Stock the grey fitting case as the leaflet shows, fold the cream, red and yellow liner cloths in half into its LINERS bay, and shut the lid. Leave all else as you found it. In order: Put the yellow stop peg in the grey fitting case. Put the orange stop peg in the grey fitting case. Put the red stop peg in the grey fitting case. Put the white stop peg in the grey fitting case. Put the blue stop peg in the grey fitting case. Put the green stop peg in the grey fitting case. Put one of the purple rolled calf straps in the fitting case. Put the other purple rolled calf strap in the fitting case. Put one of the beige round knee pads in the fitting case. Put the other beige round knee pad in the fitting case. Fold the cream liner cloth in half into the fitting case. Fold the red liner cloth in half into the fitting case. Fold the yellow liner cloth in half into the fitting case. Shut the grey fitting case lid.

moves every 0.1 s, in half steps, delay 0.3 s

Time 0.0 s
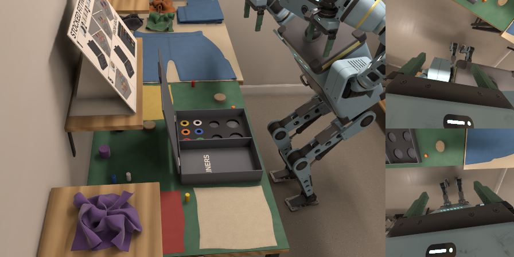C542 R566692624500600501471499596110e573674692 L619685569500600501471499596110e678662530

hold
B501501500
B502504499
B505507497
B507511496
B509515496
B512519495
B514522493
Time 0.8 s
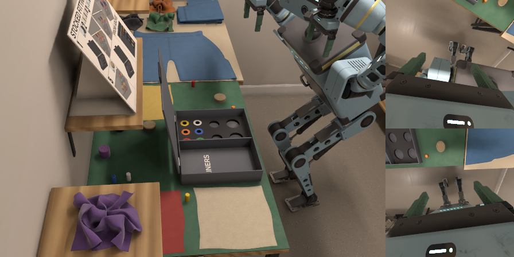C542 R566692623500600501472500596110e572674690 L618685567500600501472499596110e677662529

B516525492
B517527491
B519530491
B520532490
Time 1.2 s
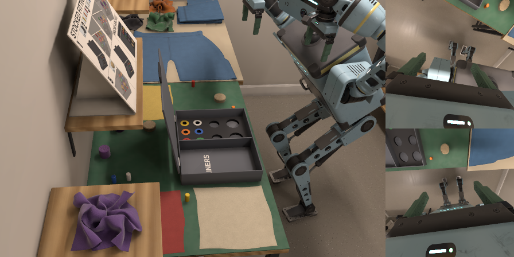C542 R563692616500600501473500596110e571674683 L614685559500600501473499596110e672662519

B522534490
B523535489
B524536488
B524537488
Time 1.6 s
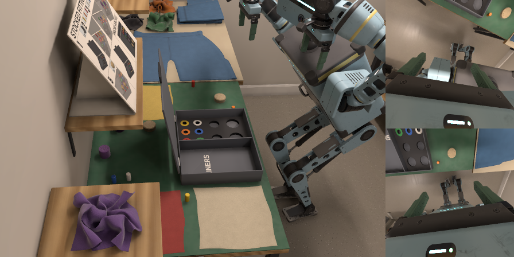C542 R558692604500600501476500597110e567674671 L607685546500600501476499597110e665662505

B524538488
B524538488
B524537489
B523537489
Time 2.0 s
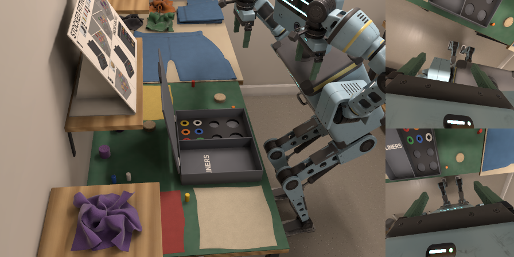C542 R550692590500600501479499598110e563674657 L598685530500600501479499598110e654662487

B523536489
B522535489
B521532490
B520530490
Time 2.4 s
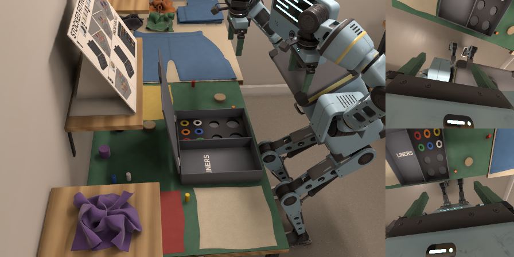C542 R543692575500600501483499599110e558674641 L589685514500600501483499599110e643662469

B518528491
B516526492
B514523493
B513520494
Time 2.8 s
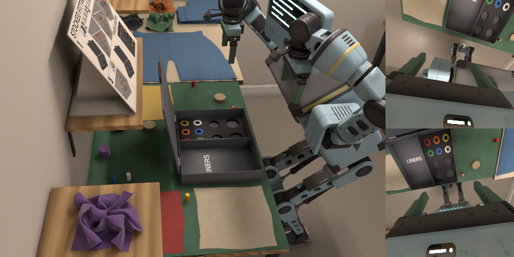C542 R536692562500600501486499599110e553674628 L580685500500600501486499599110e632662453

B511516495
B508513496
B506509497
B503506498
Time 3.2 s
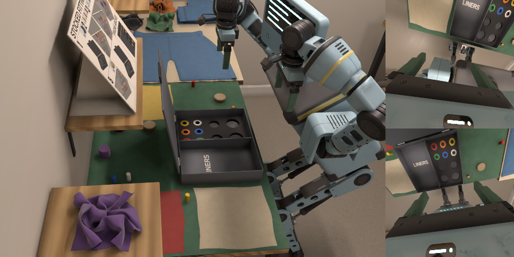C542 R531692554500600501488499599110e549674619 L573685490500600501488499599110e625662442

hold
hold
hold
hold
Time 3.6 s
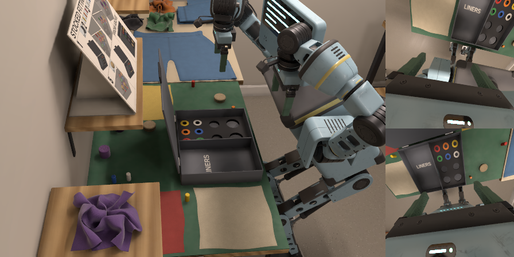C542 R528692550500600501489499599110e547674616 L570685486500600501489499599110e621662438

hold
hold
hold
L500500503503496500500
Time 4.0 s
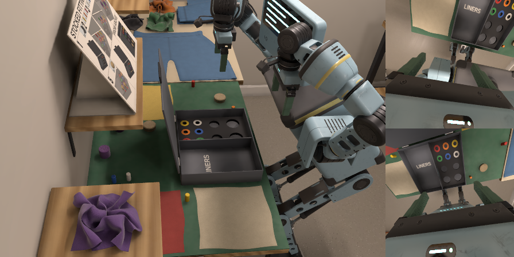C542 R529692550500600501489499599110e548674616 L570685486500600501489499599110e621662438

L498502504507492502500
L497502505511488504500
L497502505514484504500
L496500508517480504500e518506490
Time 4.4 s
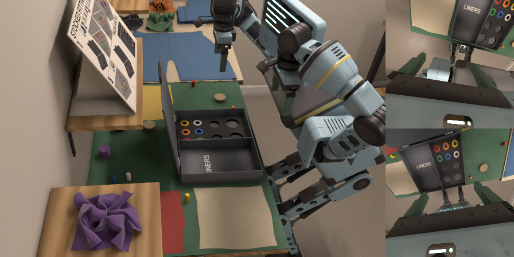C542 R529692550500600501489499599110e547674616 L570685487500600502487498599110e621662438

L493498511521476503500e521508491
L492498512525474505500e520512486
L490498513529470504500e521516482
L489494512534466503500e524518482
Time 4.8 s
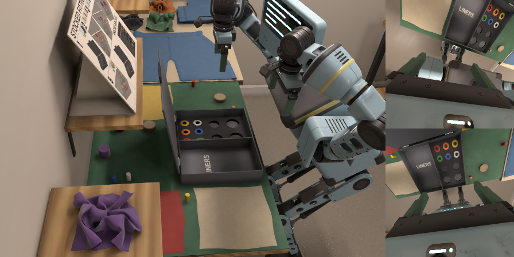C542 R529692550500600501489499599110e547674616 L569685488496599513474486596110e624664435

L487488513537462500500e526520481
L486484514541460499500e526522478
L483480514546458498500e526524475
L482474513550456495500e528528474
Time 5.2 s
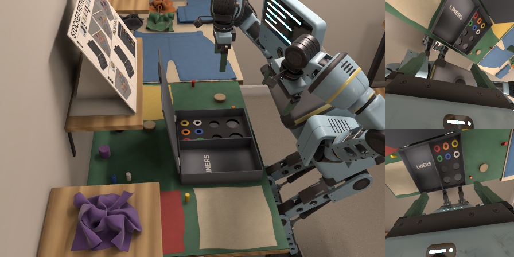C542 R529692550500600501489499599110e547674616 L567684491488593534453464581110e629667432

L479468509555454491500e528532474
L477462504561454486500e528536474
L476456499567454483500e527540473
L475450492571456479500e525542471
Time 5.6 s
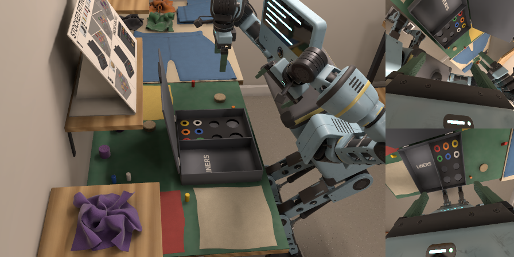C542 R529692550500600501489499599110e547674616 L563679494475577559430443544110e635672427

L473446483575458474500
L471442475579460470500
L471442465585464465500
L469444453590468461500
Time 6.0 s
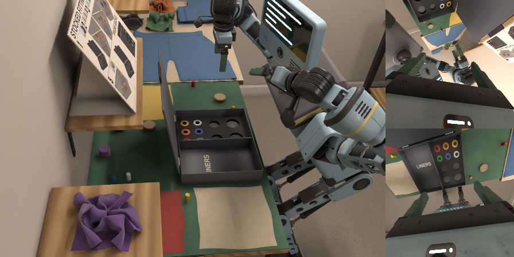C542 R529692550500600501489499599110e547674616 L557669493459544580416447487110e641680421

L465448443593474459500
L462452433596480456500e503556472
L460462424599484454500e497558471
L456472417604488453500e494556474
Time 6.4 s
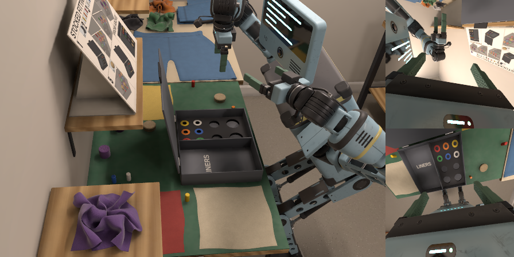C542 R529692550500600501489499599110e547674616 L551656484444503583417497444110e644691415

L455484412604494453500e489556475
L451500410604498453500
L447516411603500455500
L444532417601502455500
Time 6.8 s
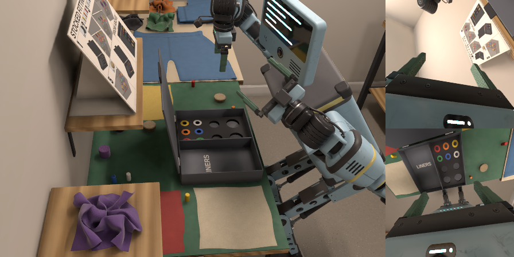C542 R529692550500600501489499599110e547674616 L542649466430467563434564461110e644703409

L440546422598502455500
L437558428593500456500
L435570437585498455500
L434582446578494453500
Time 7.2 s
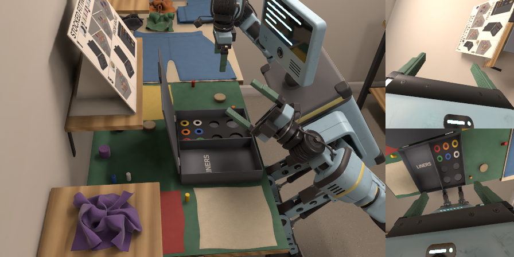C542 R529692550500600501489499599110e547674616 L530654447416456532463589526110e639715404

L435592453568492454500
L438596460558490454500
Re501500502 L440600469547490450500e435530497
L446602480536490449500
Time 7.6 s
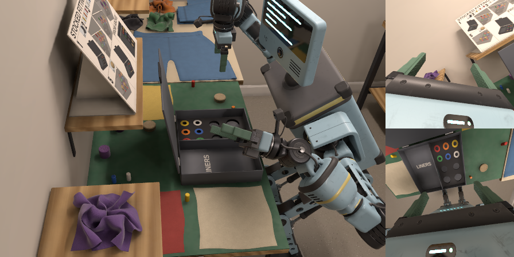C542 R529692550500600501489499599110e547674616 L516670434403475507489564576110e630723401

L450610490529490444500
L457608499521494444500e433514504
L469598503513500447500e440506509
L478590511507504450500e439504512
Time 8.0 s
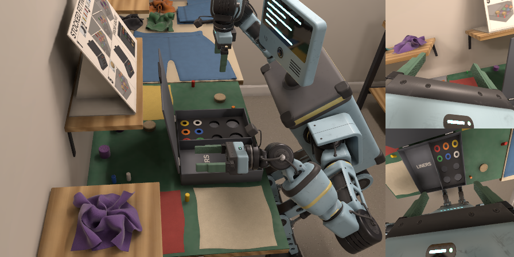C542 R529692550500600501489499599110e548674615 L503693428401511497502536593110e617729401

L486586517502506449500e441502513
L492576522500510450500
L501568526500514453500
L506560526497516456500
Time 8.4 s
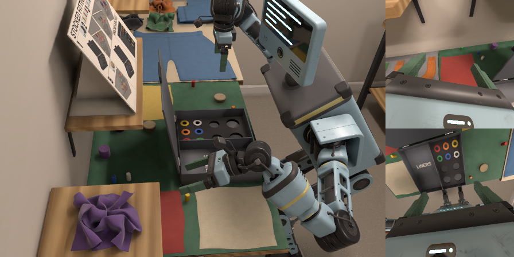C542 R529692550500600501489499599110e548674616 L497714430413549501515525596110e603731402

L510550528495518460500
L513540528495518463500
L515534527496518464500e460490518
L516526526497518469500e470488514
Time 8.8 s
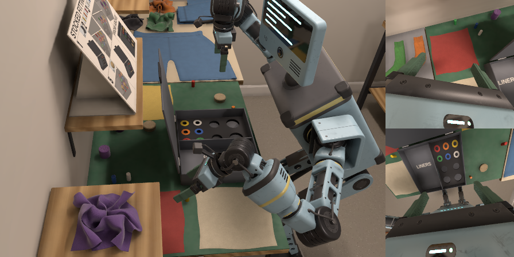C542 R529692550500600501489499599110e548674616 L497728436435576509533518593110e591732406

L518522521495518473500
L517516520496516477500
L515512518498514478500
L514510514497514481500
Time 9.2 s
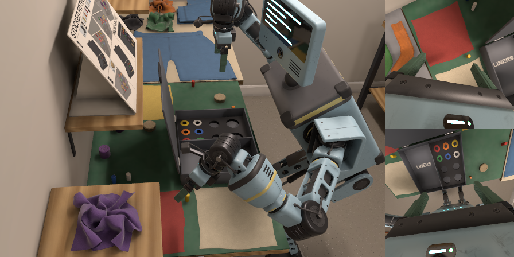C542 R529692550500600501489499599110e548674615 L501735442458590514550510586110e583730409

L512506511498512486500
L509504508498508488500
L508502506498506491500
hold
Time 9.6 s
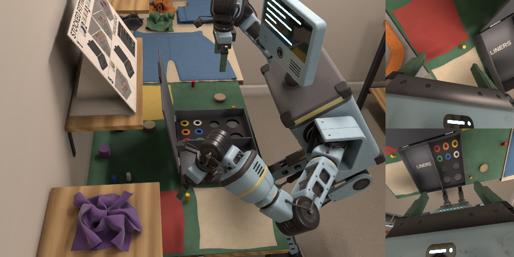C542 R529692550500600501489499599110e548674615 L504738445474595516560503580110e578729412

hold
L500502500502500499500
hold
hold
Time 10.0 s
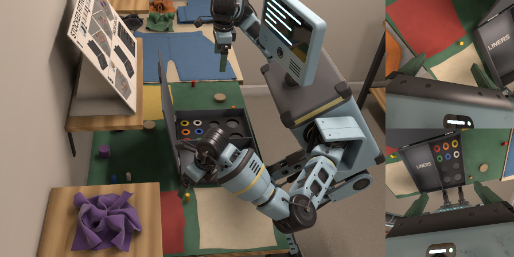C542 R529692550500600501489499599110e548674615 L505738446480597516563501578110e575728414

L499520514499494498460e509492495
L497540528499488498460e510496494
L496556539499484498460
L496568545497482497460
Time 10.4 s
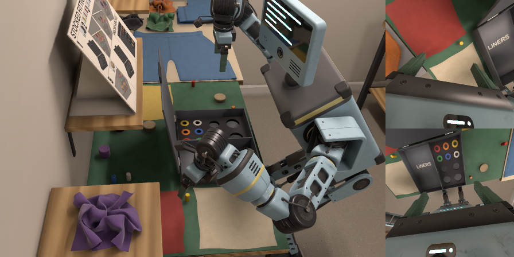C542 R529692550500600501489499599110e548674615 L505739447480597516563500578110e575729414

L494574549497480497469
L496572548499480498500
L496562542499482498500
L498546533500486497500
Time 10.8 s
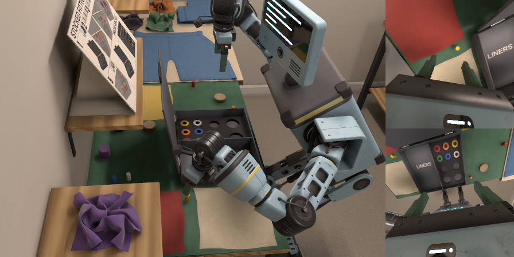C542 R529692550500600501489499599110e548674616 L505752456480597512552500585054e576731414

L500526518
L499508506500498500500
hold
hold
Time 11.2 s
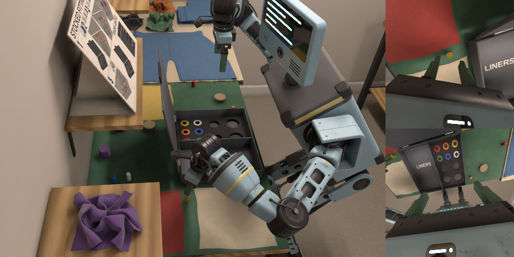C542 R529692550500600501489499599110e548674616 L504764464481598509541500591045e573736416

L493512504
L488528507e494506505
L490540506e497508503
L494544502
L498542501
